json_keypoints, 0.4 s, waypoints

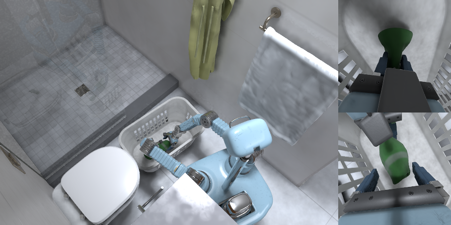R 526 153 124, 7 46 -88, 99 -11 2, 94. L 533 278 67, 4 -11 -99, 98 -16 6, 38. Camera -328 546 2301, 44 -21 -87, -42 -91 0
{"right": {"points": [516.9, 97.1, 229.7, 469.4, 159.3, 122.5, 582.1, 146.4, 125.1]}, "left": {"points": [527.7, 290.9, 185.8, 561.5, 273.1, 68.5, 504.6, 282.6, 64.9]}}

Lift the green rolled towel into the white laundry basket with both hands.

{"right": {"points": [517.3, 83.5, 268.7, 469.6, 146.6, 162.1, 582.4, 134.2, 164.8]}, "left": {"points": [534.8, 276.9, 179.6, 562.4, 270.0, 60.0, 509.6, 275.8, 59.3]}}
